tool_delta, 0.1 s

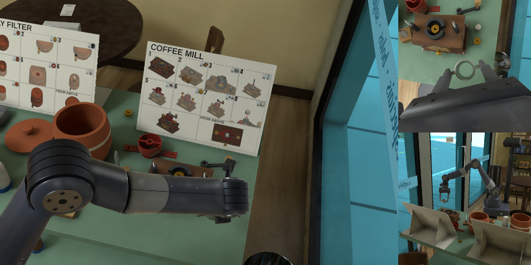R 75 860 586, -8 87 49, 99 0 16, 67. Base. Camera 995, 3 71 70, 100 -4 0

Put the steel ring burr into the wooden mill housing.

R544482504495500509489 B500500500
